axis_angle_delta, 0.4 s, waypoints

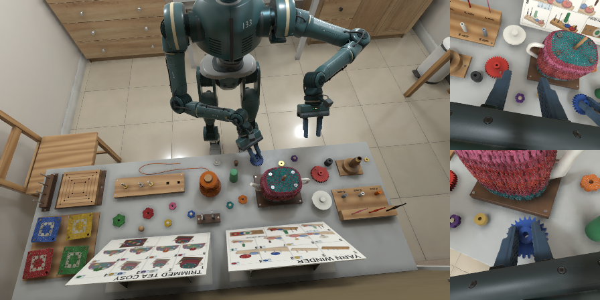R 502 84 79, 62 34 -70, 49 -87 1, 20. L 485 294 230, 71 1 -71, 1 -100 -1, 40. Base. Camera 927 -77 1052, -44 2 -90, 8 100 -2

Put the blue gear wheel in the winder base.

right position: -3.8 -14.7 4.5; rotation: 0.02 -0.02 -1.00 11.6; gripper: 0.0
left position: 0.0 0.0 0.0
base: 0.0 0.0 0.0
